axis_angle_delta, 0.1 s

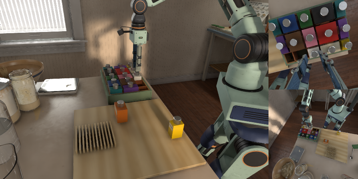R 497 -101 123, 1 0 -100, 50 -86 0, 41. Base. Camera 291 762 480, 21 -85 -49, -97 -25 2

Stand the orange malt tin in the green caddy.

position: -0.1 3.3 2.4
